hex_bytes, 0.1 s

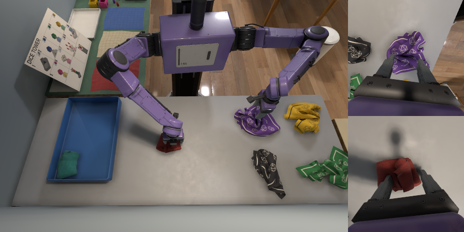R -15 940 289, 0 100 0, 100 0 4, 75. L 407 825 408, 0 100 0, 5 0 100, 61. Base. Camera 1757, -1 91 42, 100 1 0

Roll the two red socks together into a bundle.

7FC84C7F480A8057E134F8008008008008008005AD800800800
